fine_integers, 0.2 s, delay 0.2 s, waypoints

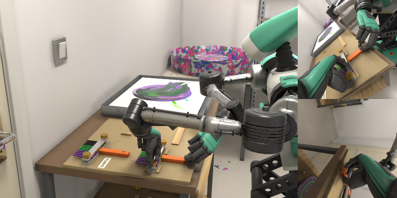R 382 269 32, 76 0 -65, 0 100 0, 13, tips 15 32 124, 24 65 126, 6 53 122, -10 43 56, -22 42 51. L 487 345 49, 0 0 -100, 4 100 0, 32, tips 16 -23 124, 24 -70 125, 7 -70 125, -10 -41 66, -21 -39 59. Base. Camera 243 1273 577, 25 -91 -32, -96 -26 0
38223,26882,3219,3,22785,51,1280,1506,3153,12437,2360,6519,12649,611,5347,12216,-984,4329,5630,-2176,4209,5103,48659,34531,4929,-608,-31361,-15,3167,1553,-2325,12436,2371,-6962,12538,652,-7023,12514,-1018,-4057,6610,-2149,-3877,5947,0,0,0

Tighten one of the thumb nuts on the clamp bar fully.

38255,26948,3150,-54,22791,11,0,1811,4553,12034,2188,5202,12249,612,5333,12207,-992,4341,5611,-2142,4213,5097,48557,34734,4979,-609,-31355,-2,254,1665,-4686,11817,2245,-5652,12278,558,-5751,12205,-1018,-4057,6360,-2099,-3927,5747,-9,24,0
